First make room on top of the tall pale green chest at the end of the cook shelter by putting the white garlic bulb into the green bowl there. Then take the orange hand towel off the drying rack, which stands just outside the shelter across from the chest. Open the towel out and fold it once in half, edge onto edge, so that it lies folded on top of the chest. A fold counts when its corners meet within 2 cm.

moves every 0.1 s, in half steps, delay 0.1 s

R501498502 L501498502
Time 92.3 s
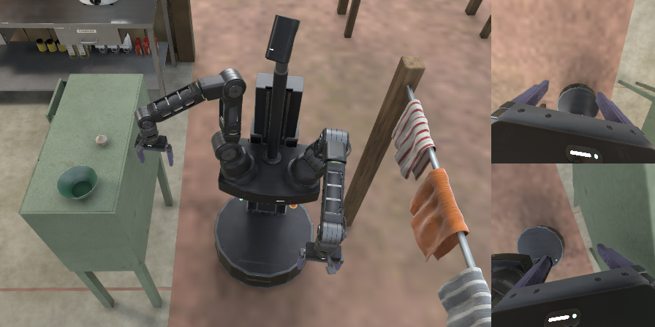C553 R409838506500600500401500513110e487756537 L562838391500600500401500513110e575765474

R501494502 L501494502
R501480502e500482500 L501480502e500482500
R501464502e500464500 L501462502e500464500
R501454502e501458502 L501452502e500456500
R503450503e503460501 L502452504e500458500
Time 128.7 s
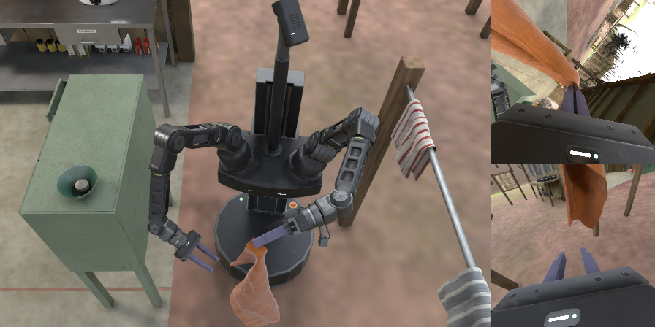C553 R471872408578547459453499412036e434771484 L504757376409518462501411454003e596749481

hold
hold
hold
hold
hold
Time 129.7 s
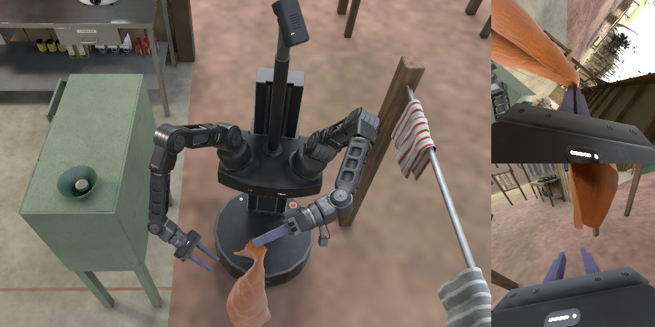C553 R471872408578547459453499412036e434771484 L504757376409518462501411455003e596749481

hold
hold
hold
hold
hold
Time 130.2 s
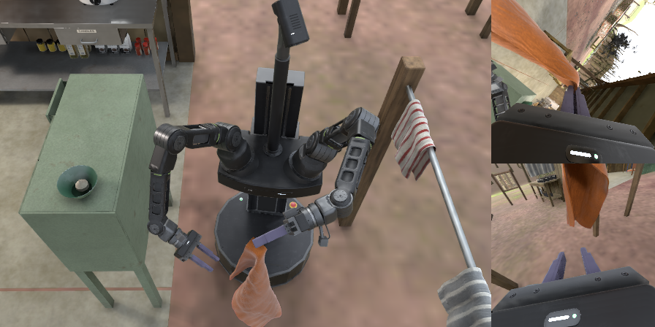C553 R471872408578547459453499412036e434771484 L504757376409518462501411455003e596749481

hold
hold
hold
hold
hold
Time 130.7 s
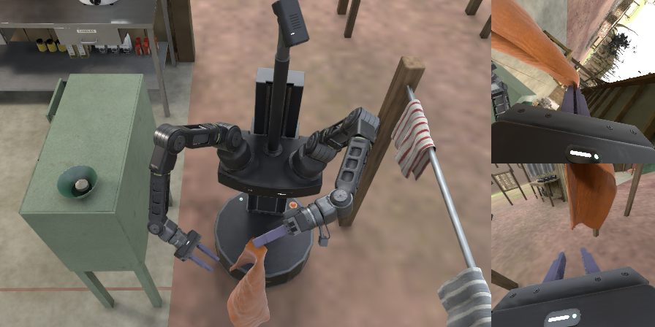C553 R471872408578547459453499412036e434771484 L504757376409518462501411455003e596749481

hold
hold
hold
hold
hold
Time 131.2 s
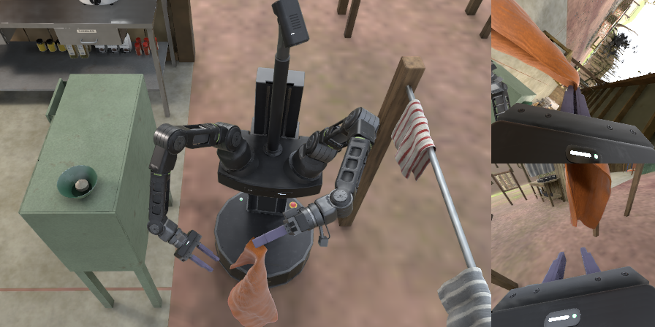C553 R471872408578547459453499412036e434771484 L504757376409518462501411455003e596749481

hold
hold
hold
hold
hold
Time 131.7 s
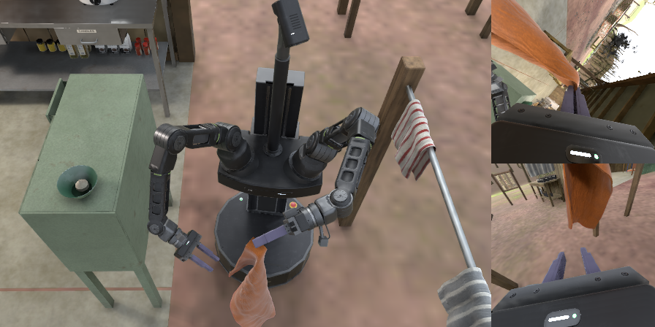C553 R471872408578547459453499412036e434771484 L504757376409518462501411455003e596749481

hold
hold
hold
hold
hold
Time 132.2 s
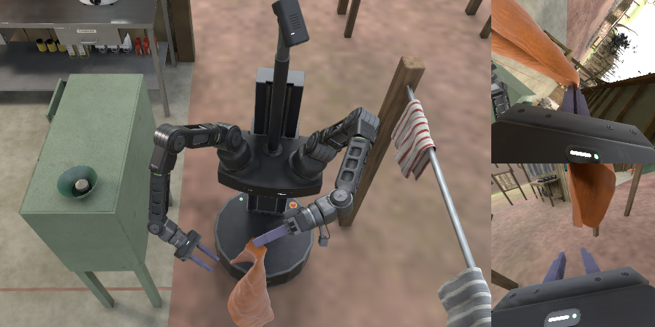C553 R471872408578547459453499412036e434771484 L504757376409518462501411455003e596749481

hold
hold
hold
hold
hold
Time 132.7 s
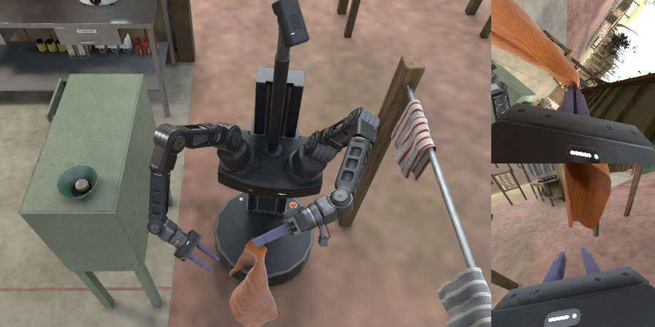C553 R471872408578547459453499412036e434771484 L504757376409518462501411455003e596749481

hold
hold
hold
hold
hold
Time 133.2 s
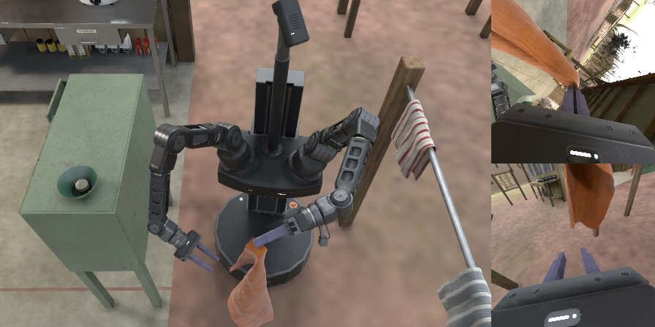C553 R471872408578547459453499412036e434771484 L504757376409518462501411455003e596749481

hold
hold
hold
hold
hold
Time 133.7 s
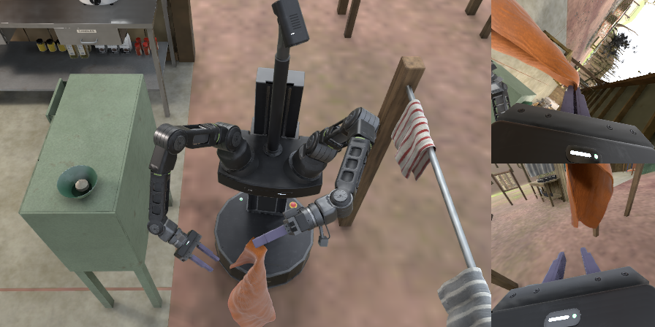C553 R471872408578547459453499412036e434771484 L504757376409518462501411455003e596749481

hold
hold
hold
hold
hold
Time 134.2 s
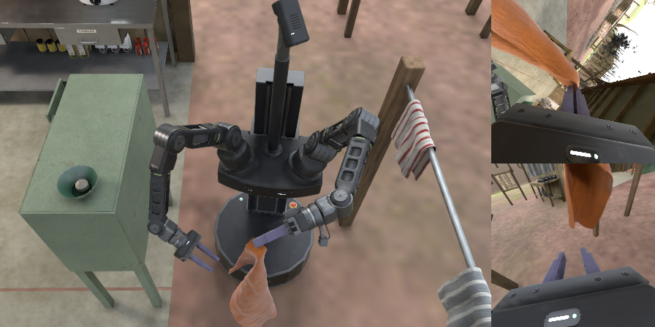C553 R471872408578547459453499412036e434771484 L504757376409518462501411455003e596749481

hold
hold
hold
hold
hold
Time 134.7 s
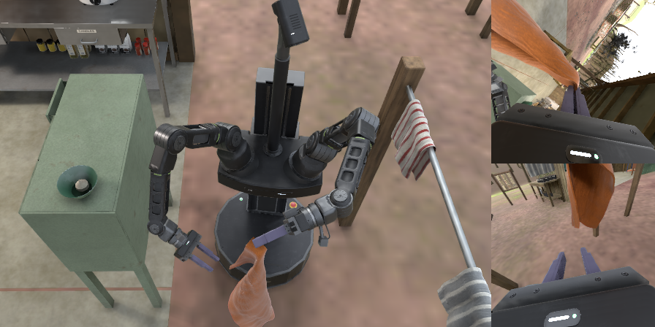C553 R471872408578547459453499412036e434771484 L504757376409518462501411455003e596749481

hold
hold
hold
hold
hold
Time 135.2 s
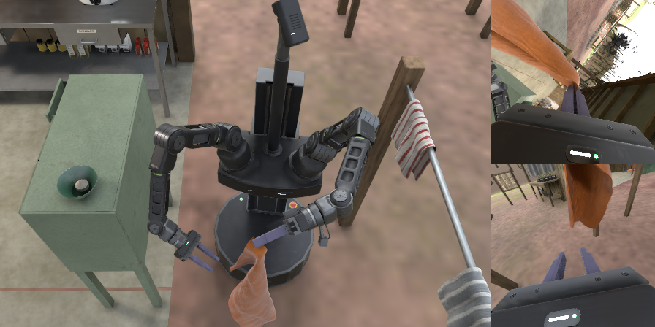C553 R471872408578547459453499412036e434771484 L504757376409518462501411455003e596749481

hold
hold
hold
hold
hold
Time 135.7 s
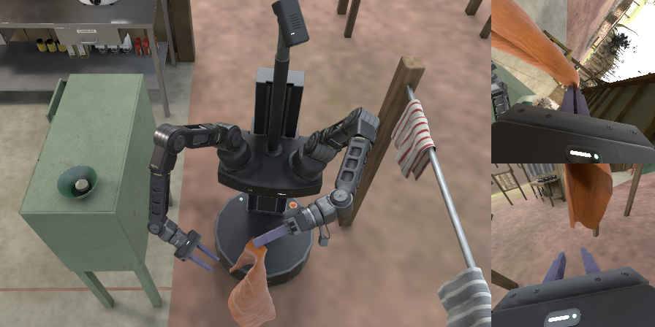C553 R471872408578547459453499412036e434771484 L504757376409518462501411455003e596749481

hold
hold
hold
hold
hold
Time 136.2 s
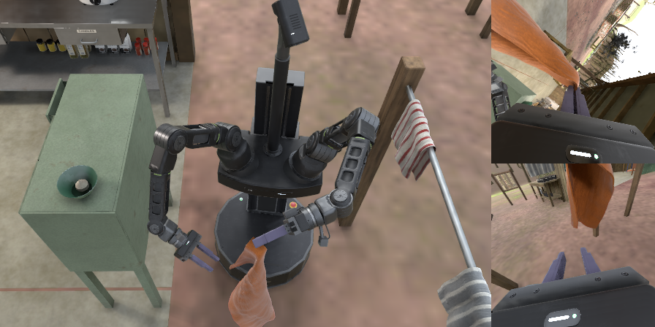C553 R471872408578547459453499412036e434771484 L504757376409518462501411455003e596749481

hold
hold
hold
hold
hold
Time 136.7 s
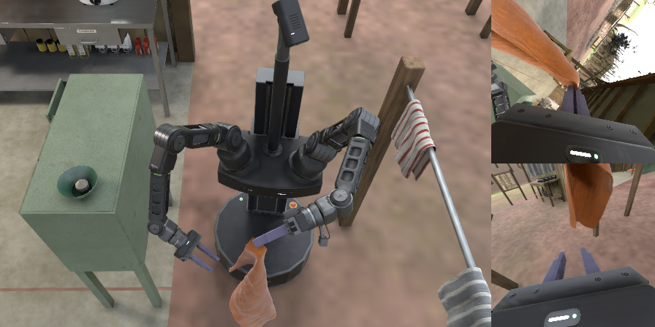C553 R471872408578547459453499412036e434771484 L504757376409518462501411455003e596749481

hold
hold
hold
hold
hold
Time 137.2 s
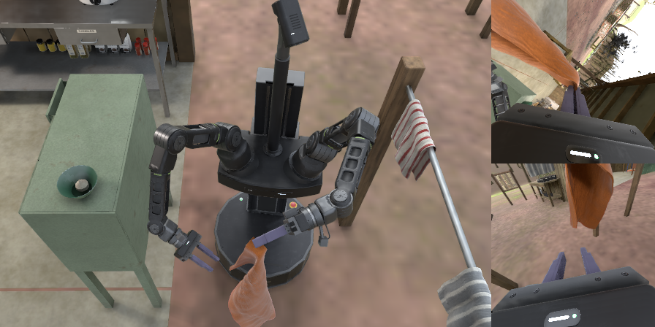C553 R471872408578547459453499412036e434771484 L504757376409518462501411455003e596749481

hold
hold
hold
hold
hold
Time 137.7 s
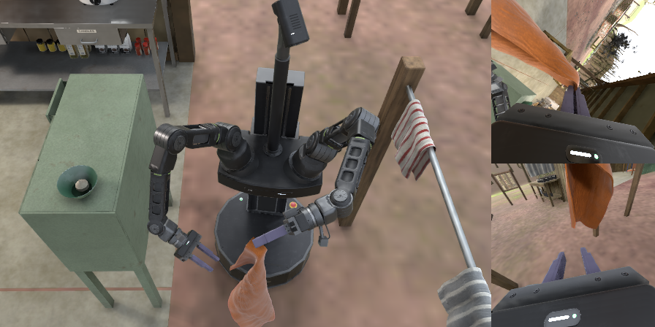C553 R471872408578547459453499412036e434771484 L504757376409518462501411455003e596749481

hold
hold
hold
hold
hold
hold
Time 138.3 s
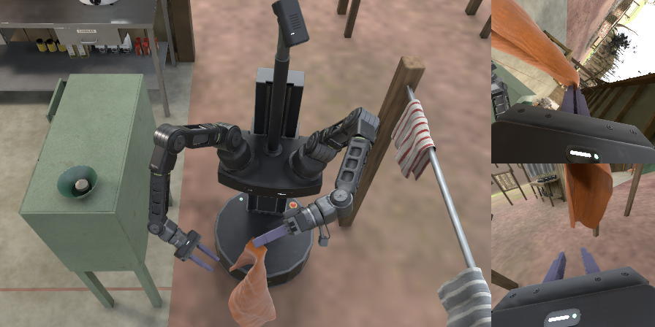C553 R471872408578547459453499412036e434771484 L504757376409518462501411455003e596749481

hold
hold
hold
hold
hold
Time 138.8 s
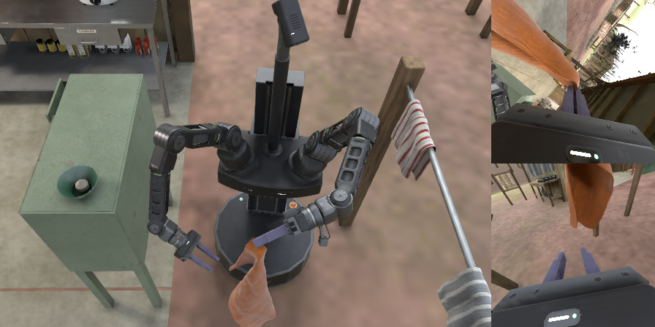C553 R471872408578547459453499412036e434771484 L504757376409518462501411455003e596749481

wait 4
R514498489500496500500
R530498477500490500500
R547498459500484500500
R563498446500480500500
R570498441502478501500
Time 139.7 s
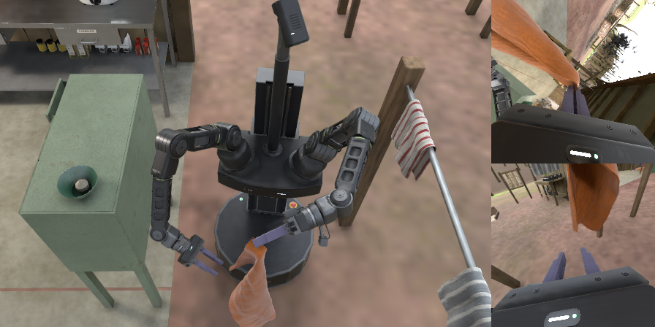C553 R477871402581547465460500408036e436774479 L504757376409518462501411455003e596749481

R570498441500480500500
R564502452500484500500
R555504467500488500500
R547508481
R542512492
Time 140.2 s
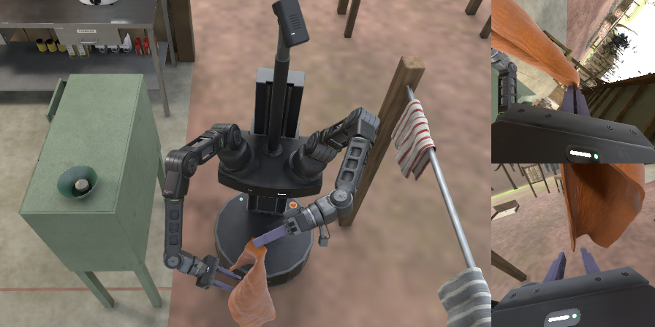C553 R495872388586547480477501403036e444785465 L504757376409518462501411454003e596749481

R535512497
R532512498500500500464
R525508499e514506489
R516504499
hold
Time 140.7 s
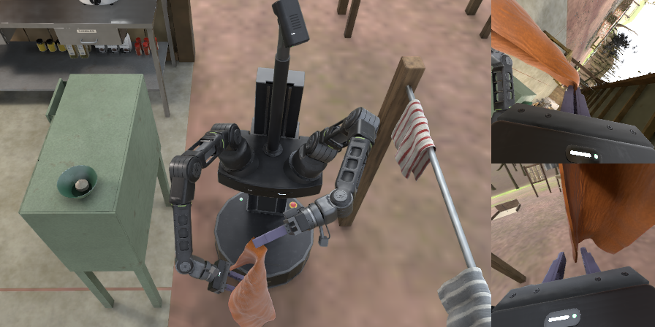C553 R504876386586547481478501402036e448787462 L504757376409518462501411454003e596749481

hold
hold
hold
hold
hold
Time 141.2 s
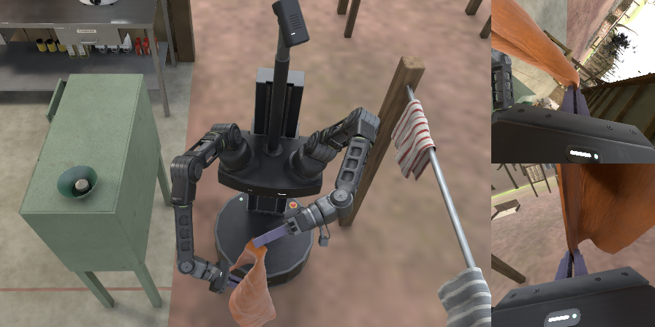C553 R505876386586547481478501403004e448787462 L504757376409518462501411454003e596749481

hold
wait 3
R501498503
hold
R502498505
hold
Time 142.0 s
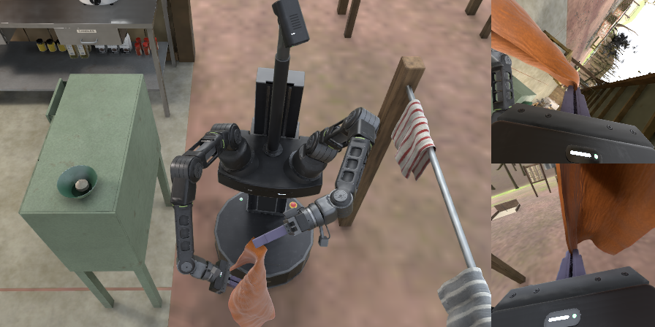C553 R505876386586547481478501403003e448787462 L504757376409518462501411454003e596749481

hold
R500498500
hold
hold
hold
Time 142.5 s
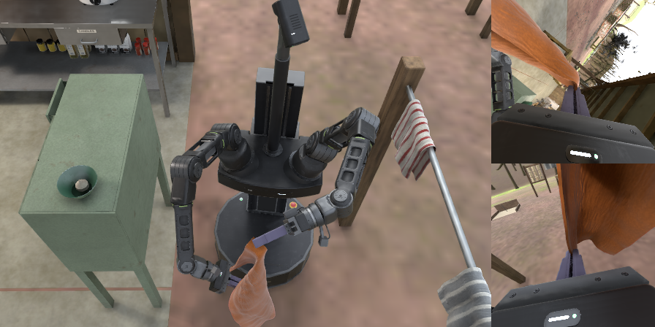C553 R505876386586547481478501403003e448786462 L504757376409518462501411454003e596749481

hold
hold
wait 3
E491499
E469498
E439496
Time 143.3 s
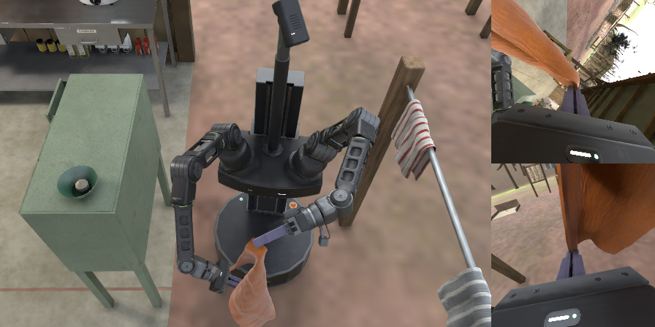C553 R505876386586547481478501403003e448786462 L504757376409518462501411454003e596749481

E408493
E381491
E361490
E349489
E348489
